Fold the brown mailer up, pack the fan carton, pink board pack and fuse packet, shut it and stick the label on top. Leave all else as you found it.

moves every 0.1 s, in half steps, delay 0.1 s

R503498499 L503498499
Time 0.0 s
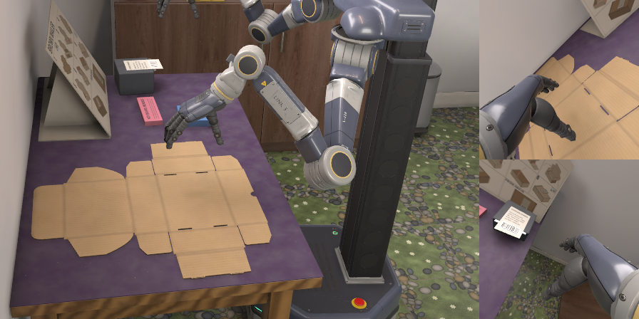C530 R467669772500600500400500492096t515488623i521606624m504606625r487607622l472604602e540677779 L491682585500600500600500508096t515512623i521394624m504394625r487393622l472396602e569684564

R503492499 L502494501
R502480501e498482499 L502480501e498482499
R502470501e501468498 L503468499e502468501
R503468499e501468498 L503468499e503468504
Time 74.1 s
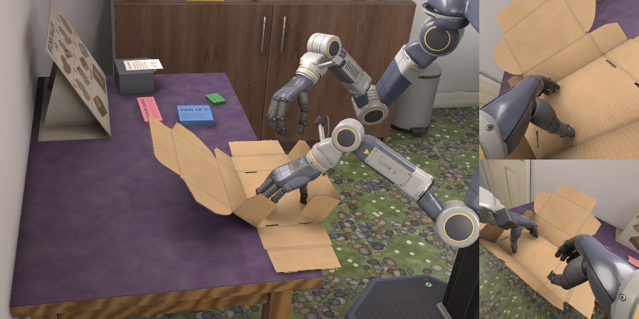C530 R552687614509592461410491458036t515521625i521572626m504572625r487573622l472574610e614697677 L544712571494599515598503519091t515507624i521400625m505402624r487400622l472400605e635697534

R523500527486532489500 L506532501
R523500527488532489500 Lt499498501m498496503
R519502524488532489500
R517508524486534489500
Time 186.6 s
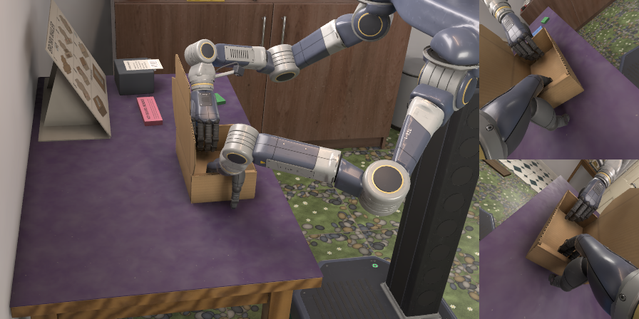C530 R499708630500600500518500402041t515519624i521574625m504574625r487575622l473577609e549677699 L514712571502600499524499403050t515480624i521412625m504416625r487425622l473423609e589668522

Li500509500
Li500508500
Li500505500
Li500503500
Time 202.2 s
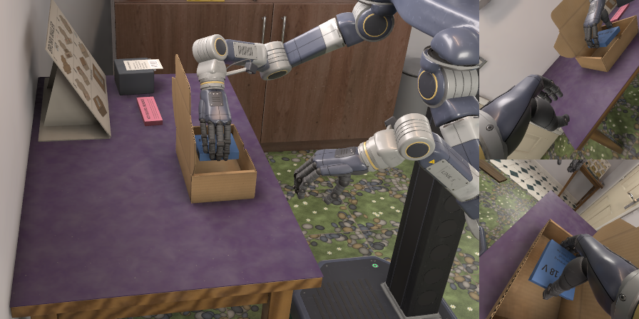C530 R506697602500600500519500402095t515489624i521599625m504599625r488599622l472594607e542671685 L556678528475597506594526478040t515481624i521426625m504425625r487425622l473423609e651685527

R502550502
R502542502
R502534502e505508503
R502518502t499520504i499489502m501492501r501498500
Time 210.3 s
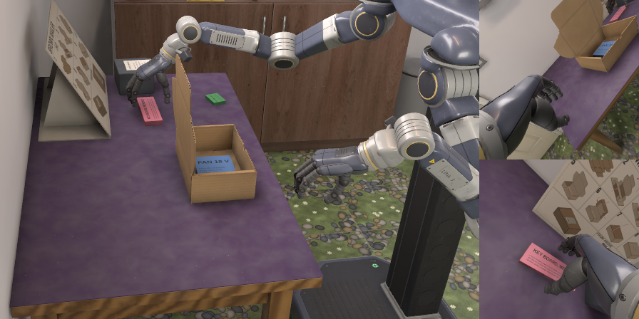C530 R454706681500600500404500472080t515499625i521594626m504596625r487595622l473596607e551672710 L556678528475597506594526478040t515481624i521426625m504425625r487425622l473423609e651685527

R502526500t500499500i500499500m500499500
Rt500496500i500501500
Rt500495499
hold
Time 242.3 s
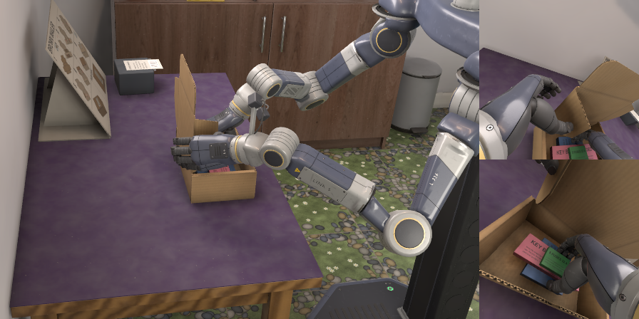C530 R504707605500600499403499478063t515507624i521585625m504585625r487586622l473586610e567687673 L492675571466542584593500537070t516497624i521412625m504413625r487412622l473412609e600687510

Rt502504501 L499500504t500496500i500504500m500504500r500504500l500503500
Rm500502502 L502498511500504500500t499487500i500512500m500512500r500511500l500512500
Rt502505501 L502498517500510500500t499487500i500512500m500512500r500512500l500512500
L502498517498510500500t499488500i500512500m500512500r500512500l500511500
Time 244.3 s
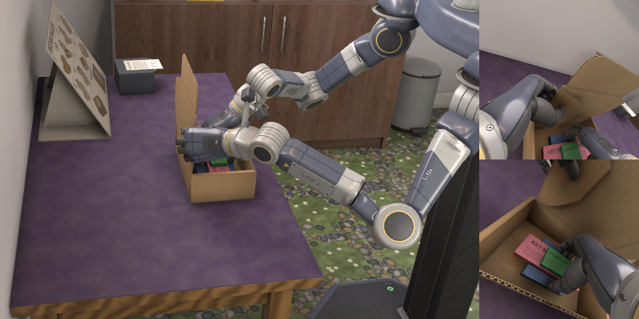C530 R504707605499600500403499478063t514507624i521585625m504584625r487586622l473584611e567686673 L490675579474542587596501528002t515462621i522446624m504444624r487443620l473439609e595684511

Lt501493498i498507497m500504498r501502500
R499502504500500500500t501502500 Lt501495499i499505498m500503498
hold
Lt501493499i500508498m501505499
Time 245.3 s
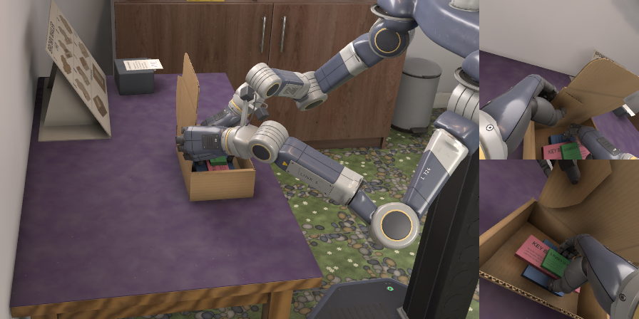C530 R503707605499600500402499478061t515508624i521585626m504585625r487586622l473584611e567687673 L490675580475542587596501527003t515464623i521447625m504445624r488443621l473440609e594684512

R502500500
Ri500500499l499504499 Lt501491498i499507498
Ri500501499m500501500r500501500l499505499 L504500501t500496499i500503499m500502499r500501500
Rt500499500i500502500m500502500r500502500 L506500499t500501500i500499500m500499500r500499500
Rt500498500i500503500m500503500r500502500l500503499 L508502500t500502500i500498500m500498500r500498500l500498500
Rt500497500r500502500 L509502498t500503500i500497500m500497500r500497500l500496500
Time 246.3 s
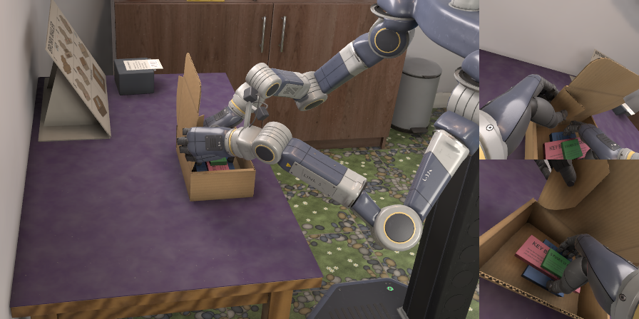C530 R503707605499600499403499478067t515506624i521588625m504587625r487588622l472590609e567687673 L492675579475542587596500527019t515472624i521439626m504437625r488436621l473433609e596685511

L511496463500494500500t501527498i500483500m500484500r500481499l500485500
L517494444500486500500t500512499i500492500r500494500
Rm501501500 L521492435500482500500t499496500i500499500l501497500
L522490431500482500500t499490501l500499500e536514488
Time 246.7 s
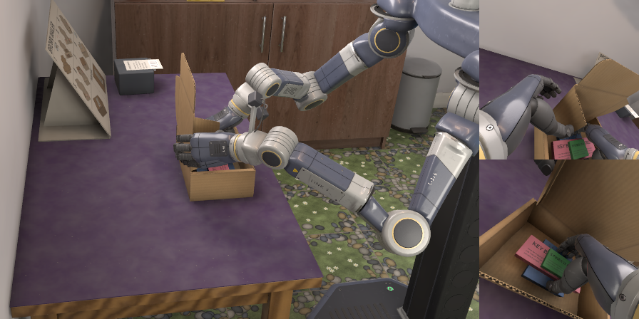C530 R503707605499600499403499478067t515506624i521588625m504588625r487588622l472590609e567687673 L494675571471542586595500532073t516503623i521414625m504415625r488412621l472413609e601687510

Rm500499500 L520490431500482500500t500492501e534512487
R502498500 L521494435500484500500e535512492
R504478499 L545500457492496498500
R507454497500500498500 L573508484481512494500t500499500
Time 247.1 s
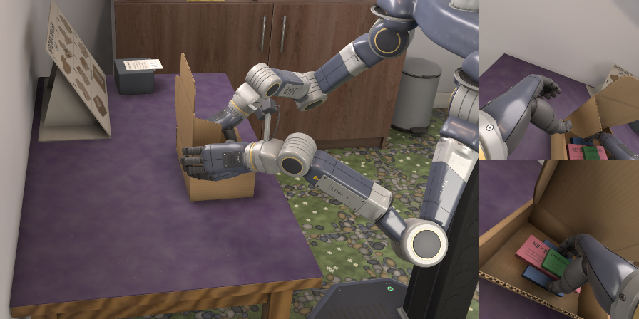C530 R503707605499600499403499478068t515506624i521588625m504588625r487588622l472590609e567687673 L497673556459542581589500545063t515493624i521414625m504415625r488413621l473412609e609690508

R508434502 L588512500476522490500
R506426512498500500500 L591514505476524490500e537500480
R501436531486500497500 L584514509476524490500e530496478
R501454549473500494500 L574514517476524490500e517490479
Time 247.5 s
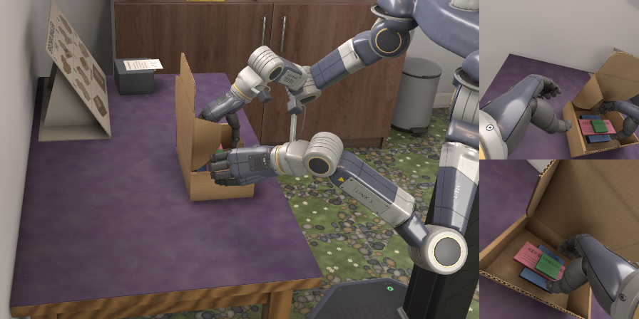C530 R504694606500600499402500478067t515506624i521588625m504588625r487588622l472590609e562682673 L515676554471557577594501534062t515492624i521415625m504414625r488413621l472412609e618692505

R499470566467500492500 L553512535472518489500
R500480572465500492500 L533510553467510490500
R500484572465500492500e552522531 L516508565465504490500
R498484571465500492500e548518525 L504508573465502492500
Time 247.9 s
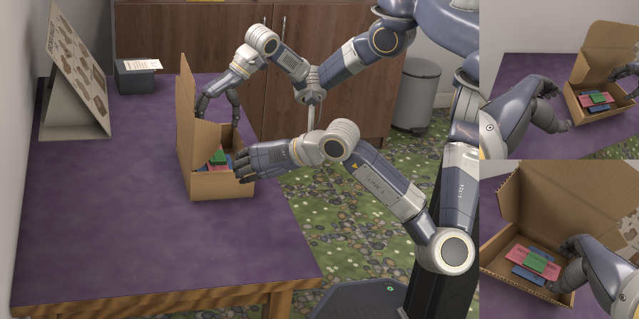C530 R504686618505597476402500478067t515506624i521588625m504588625r487588622l472590609e570685680 L527679560484573566597500523062t515492624i521415625m504414625r488413621l472412609e617689501

R491486568464504494500e538516515 L495506575467500492500
R482490561466508496500 L491506574467500492500
R470494557468512497500 L484504570467500492500
R461496553467516499500 L476504570467500492500
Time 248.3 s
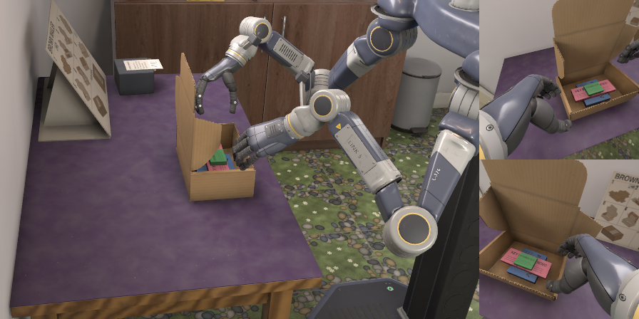C530 R502683631508587452402499481067t515506624i521588625m504588625r487588622l472590609e579689684 L527682575490589545597500522062t515492624i521415625m504414625r488413621l472412609e597679503

R458498548469518499500 L472504569467500492500
R456498547469520499500 L472504569464500494500e413432574
R456498547469520499500 L465508564466502494500
R457500545469520499500 L456512556469500493500
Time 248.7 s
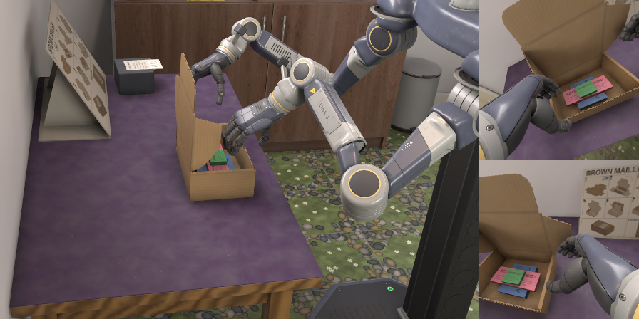C530 R492682642502573431400497494067t515506624i521588625m504588625r487588622l472590609e581691683 L521683589495598521597500523062t515492624i521415625m504414625r488413621l472412609e575665517

R457500543469520499500 L443518544475500494500
R457500543469520501500 L431522531482500498500
R457498543471520501500 L449516515490500500500
R458498541471520500500 L481506502
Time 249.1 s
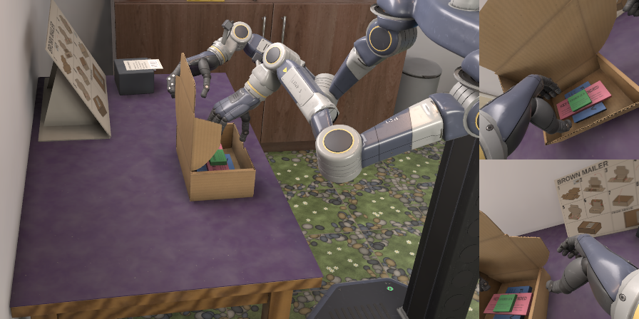C530 R482682652491555417400498509067t515506624i521588625m504588625r487588622l472590609e581692682 L508687599500600501597500523062t515492624i521415625m504414625r488413621l472412609e566656534

R473496527480514499500
R491498510
R502498500
hold
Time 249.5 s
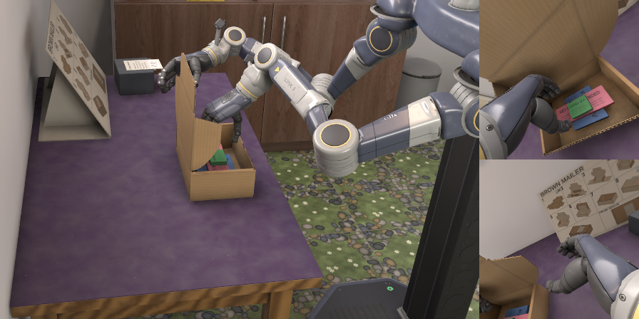C530 R475681658483542411402500519067t515506624i521588625m504588625r487588622l472590609e580691681 L505688599500600500597500522062t515492624i521415625m504414625r488413621l472412609e566655536

hold
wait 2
R503496497
hold
hold
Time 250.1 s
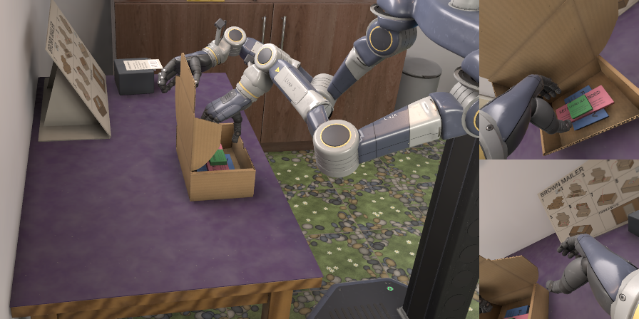C530 R475681658483542411402500519067t515506624i521588625m504588625r487588622l472590609e580691681 L505688599500600500597500522062t515492624i521415625m504414625r488413621l472412609e566655536

hold
R464498486e474480506 L501532504
R426498473e446462504 L500562508500502500500
R427498461e444464495 L500570508
R449498455500502500500 L499558506
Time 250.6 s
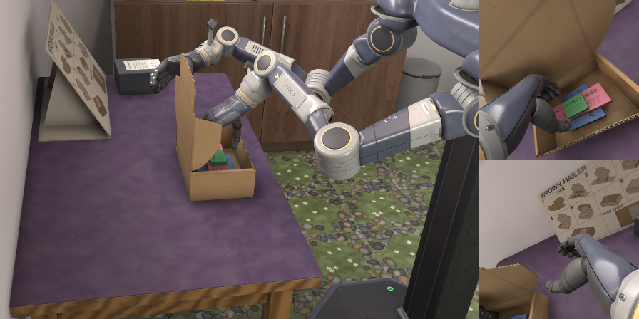C530 R467681655483542411402500519067t515506624i521588625m504588625r487588622l472590609e574687682 L505695600500600500598500522062t515492624i521415625m504414625r488413621l472412609e567658537

R479496450 L503546503e505516503
R508494448 L504538499e503510503
R533496464 L502534499
R549496483 L502530499
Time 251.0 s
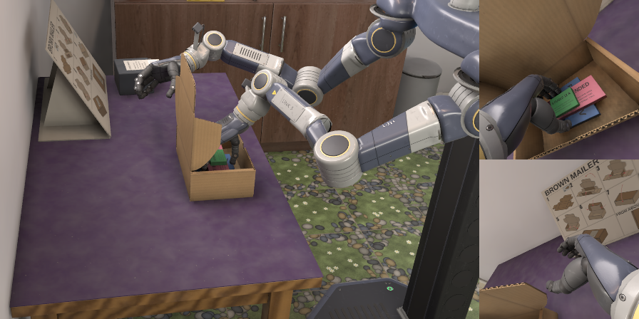C530 R461681645483542411402501519067t515506624i521588625m504588625r487588622l472590609e570686679 L505706601500600500598500522062t515492624i521415625m504414625r488413621l472412609e568662537

R554496488 L504530499
R552494481500498500500t503498500
R546492472500492500500t504498500 Lt501498501i501499500
R537490463500488500500t504498500 Lt502498501m501498501
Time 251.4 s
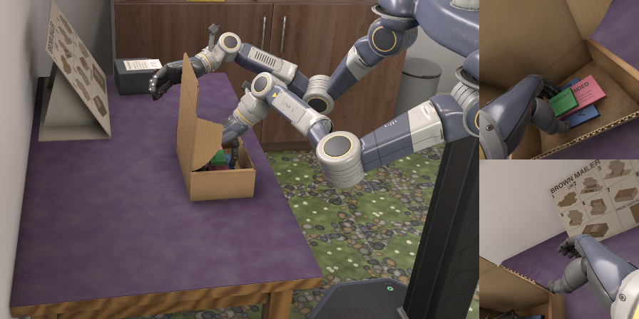C530 R472680642482542411402500520065t513507624i521588625m504588625r487588622l472590609e578692677 L504707602499600500598501522063t514493624i520415625m503416625r488413621l472412609e568663537

R528490457500482500500t504496500
R521488452500478500500 Lt502497501i501498501
R513488445500472498500t504494501 Lm501497502
R506490446500472498500t504494501
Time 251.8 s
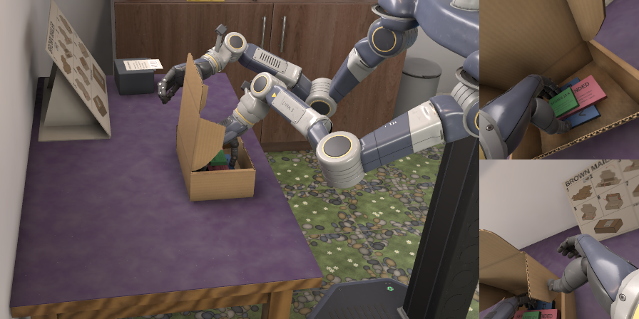C530 R479677634493542410400499507064t514509624i521588625m504588625r487588622l472590609e578693676 L504707601499600501598501522063t514493624i521415625m504416625r488413621l472412609e568663537

R502494466500482500500 Lm501497501
Rt502498500 Lt502497501m501496501
Rt501500500 Lt502496501i501497500
R498500500
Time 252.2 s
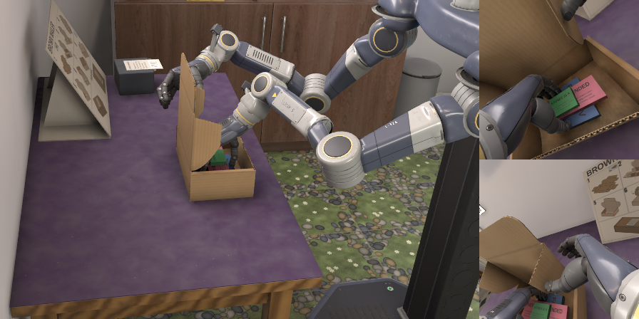C530 R480676626506542410400500493070t517503625i521588625m504588625r487588622l472590609e573690676 L504707601499600501598501522062t515493625i521415626m504416625r488413621l472412609e568663537

Rt500501499 Lt502498500i500498500m500498501
R499500498t499502499i500495500m500496500r500496500l500496500 Lt501493500i499503500m500501500
R500496492500496500500t499511500i500487500m500488500r500488500l500488500e494492507 Lt501487499i499507500m500503500
R503492486500490500500t499514500i500488500m500488500r500488500l500488500 Lt502483499i499508500m500504500
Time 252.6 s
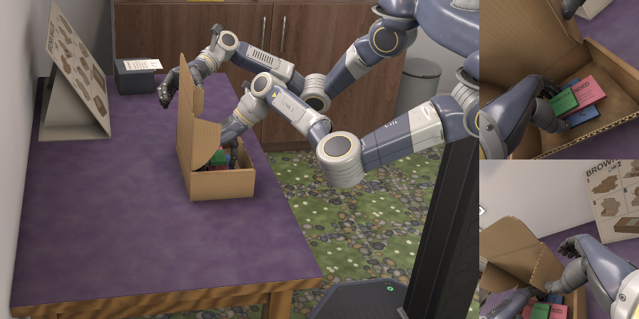C530 R480676626506542409400500494069t516503624i521586625m504587625r487588622l473589609e573690676 L504707602499600501598501522063t514493625i521414626m504415625r488413621l472412609e568663537

R503494486500490500500t500513500i500488500m500488500r500488500l500489500 Lt502485499
R506498485500492500500t500511500i500488500m500488500r500488500l500488500 Lt502487500i500507500m500502500
R505502487500494500500t500511500i500488500m500488500r500487500l500488500 Lt502491500i501505500
R505502487500494500500t501511500i500501500m500501500r500488500l500489500 Lt502494500i501503500m500499500
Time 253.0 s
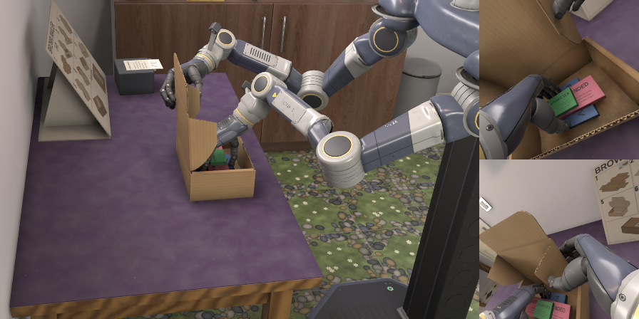C530 R481675624512542410401500487040t514516624i521571626m504571626r487571622l473572609e571688677 L504707602499600501598501521059t513491624i520415626m504418625r488413621l472412609e568663537

R506500483t501504499i500498499m500500499r500498499l500497500 Lt502496500i501502500m500498500
R507500479500498500500t502514496i500493497m500497498r501495498 Lt502497500i500501500
R505500479t503524493i500485496m500492498r501493498
R503500478t504524493i500487496m500493498r501495498l500499500 Lt501498500i500499500
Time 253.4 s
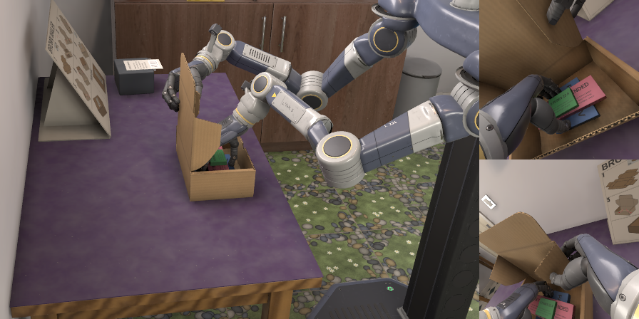C530 R482675621514542410401499484027t514524623i521565625m504567625r487566622l472564609e571688676 L504707602499600501598501522060t514492624i521416625m504417625r488413621l472412609e568663537

R500500484t503520493i499486496m500492498r500495498 Lm500498501
R498498489t501512496i499487496m500492498r500494498l500498500 Lt501499501
R496498491t501511497i499486496m500493499r500495499l501498500
R496500489t502513496i500486496m501493499
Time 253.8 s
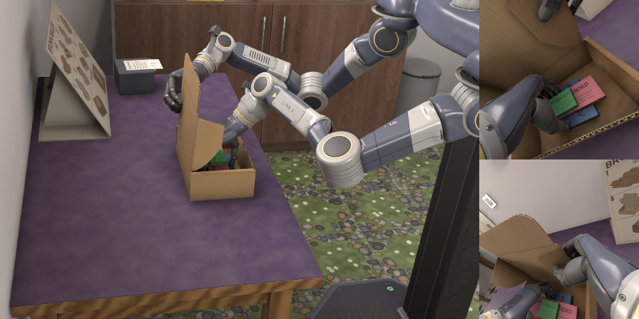C530 R482675619514542410401499484004t515539620i520556623m504559623r487560620l472563609e571688675 L504707602499600501598501521060t513492624i520416625m504417625r488413621l472412609e568663537

Rt502516494i500486495m501493498r501496499l500498500
Rt503518494i499485495m500493498
Rt502517494i499486495m500493498
Rt502515495i499487495l500498500
Rt502511496i500490496m501495498r500498500
Rt501507498i499493497m500496498r500499500
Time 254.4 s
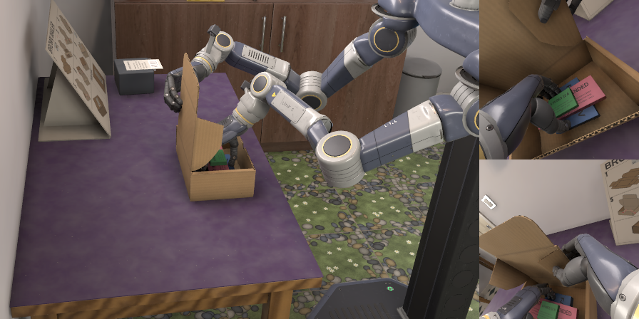C530 R481675619514542410401499484003t514537622i521554624m504556625r488558620l472560609e570688675 L504707602499600501598500522060t513492624i520416625m504417625r488413621l472412609e568663537

Rt501504499i500495498m500497498l500499500 L500500498500500500500t502500500
hold
hold
R505500497t500507498i500493498m500495498l500499500
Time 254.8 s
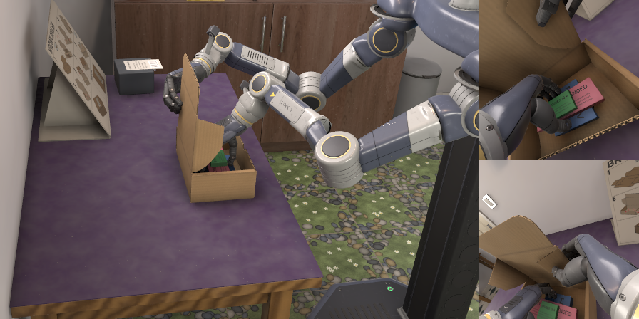C530 R481675617515542410401499483004t515535622i521554624m504556624r488557620l472559609e570688675 L504707601500600501598500522060t515491624i521415625m504416625r488413621l472412609e568663537

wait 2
Rr499500501l501499500
L502498499500500500500
hold
Lm500499500
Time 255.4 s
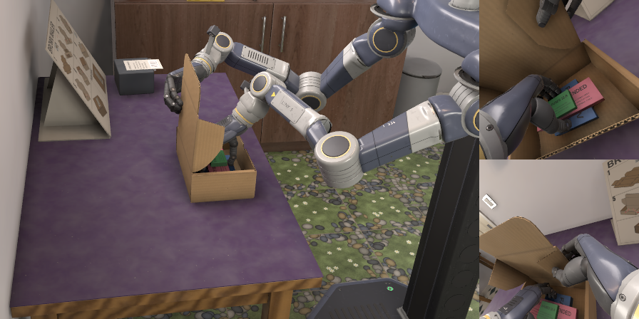C530 R481675617515542410401499483004t515535623i522553625m504555624r487558621l473558609e570688675 L504706602499600500598501522061t515491624i521415625m504416625r488413621l472412609e568663537

Rt500508498m501494498r501498500l500499500
Rt500505499i499496499m501496499r500499500
R504500499t500501500i500499500m500499500r500500499l500500499 Lt500501500i500499500m500499500l500499500
R506500501t500499500i500501500m499502500r500502500l500502500 Lt500502500i500498500m500498500r499499500l500498500
R507500504t500498500i500503500m499503500r500503500l500503500 Lt500503500i500497500m500497500r499498500
R509500506t500497499i500504499m500504499r500504500l499504500 Lm500498500l500499500
R506500510t500495500i500507500m500507500r500507500l500504500 Lr500499500
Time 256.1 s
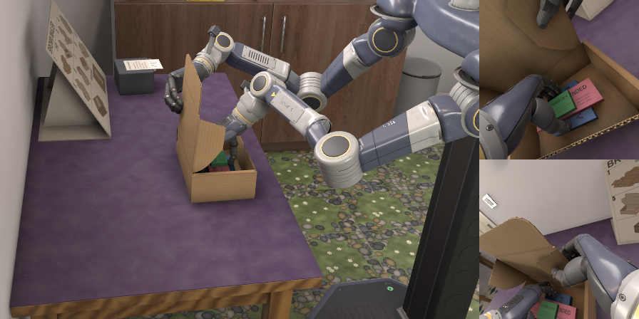C530 R482675618515542410401499483009t515532623i522555625m503557625r487559621l473560609e571688675 L504706602499600500598501522064t515493624i521413625m504413625r487413621l473411609e568663538

R503500515t500485501i500515500m500515500r500515500l499516500
R500498516t500484501i500518500m501514500l501518499
R497498522500502500500t500485500m500510500r500508500l501512499
R492494541500510500500t501490500i500504500m500503500l501503500
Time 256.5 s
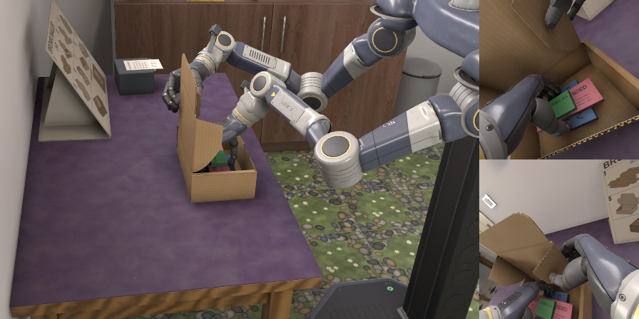C530 R483675621515542410401500483038t514519624i522571625m504571625r487573621l472575609e571688676 L504706602499600500598501522067t515494624i521412625m504412625r487412621l472410609e568663538

R492492562500516500500t501496500l500499500
R492492570500518500500t500504500l499498500
R491492568502518500500t500509500 L504492499
R489492567502518500500 L506468499
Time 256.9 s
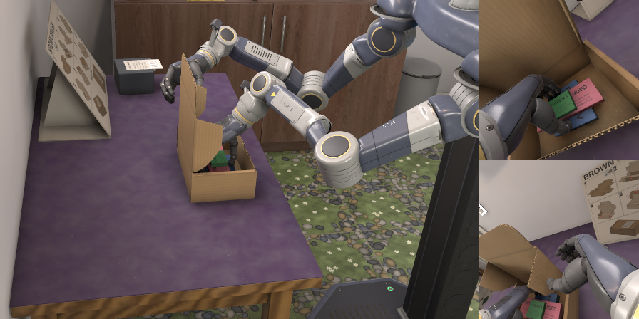C530 R480674633506542409400500493049t515511624i522575625m504575625r487575621l473577609e573688679 L504706602499600500598501522067t515494624i521412625m504412625r487412621l472410609e568663538

R490484559501514502500 L511444498
R492468533508498508500e484474525 L519426496
R494450509517484514500 L531420491502500499500
R496442501519480517500 L547430482508500500500e499484467
